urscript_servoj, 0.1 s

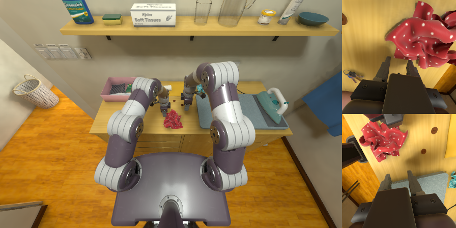R joints -11 33 18 88 -1 40 -74, 491 -108 1031, 0 -1 -100, 100 -8 0, 46. L joints -17 55 18 73 0 34 -73, 514 50 911, 0 0 -100, -100 0 0, 46. Torso joints 811. Base. Head 0 57. Camera 14 0 1673, 54 0 -84, 0 -100 0
servoj([-0.1917, 0.5813, 0.3134, 1.5395, -0.0144, 0.7023, -1.2872]) # right
rq_move(130) # right
servoj([-0.2986, 0.9528, 0.3165, 1.2773, -0.0039, 0.5917, -1.2701]) # left
rq_move(130) # left
set_torso([0.811])
set_base([0.000, 0.000, 0.0000])
set_head([0.0014, 1.0000])

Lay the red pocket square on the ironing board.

servoj([-0.1916, 0.5824, 0.3129, 1.5382, -0.0143, 0.7033, -1.2875]) # right
servoj([-0.2987, 0.9626, 0.3160, 1.2695, -0.0035, 0.5915, -1.2789]) # left
set_base([0.000, 0.000, 0.0001])
